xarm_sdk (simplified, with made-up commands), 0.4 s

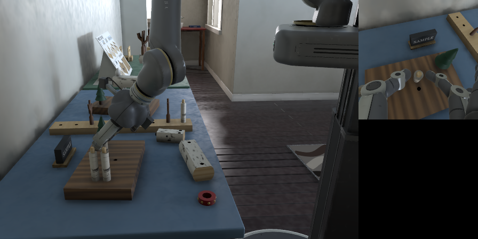R 576 278 95, 65 -5 -76, -3 -100 4, 31, tips 0 -28 176, 30 120 161, 0 26 178, -30 119 162. Camera 164 927 438, 28 -89 -36, -96 -30 0
arm.set_servo_cartesian([576.5, 277.8, 94.9, 176.6, -40.5, 0.5])
arm.set_gripper_position(173)
arm.move_thumb(0.0, -28.1, 175.8)
arm.move_index(30.3, 120.2, 160.8)
arm.move_middle(0.0, 26.3, 178.3)
arm.move_ring(-30.3, 118.6, 162.3)

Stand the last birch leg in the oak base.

arm.set_servo_cartesian([546.3, 264.2, 131.4, 176.7, -40.6, 0.5])
arm.set_gripper_position(176)
arm.move_thumb(0.0, -28.5, 175.7)
arm.move_index(30.3, 125.5, 156.2)
arm.move_middle(0.0, 26.5, 178.3)
arm.move_ring(-30.3, 123.1, 158.0)
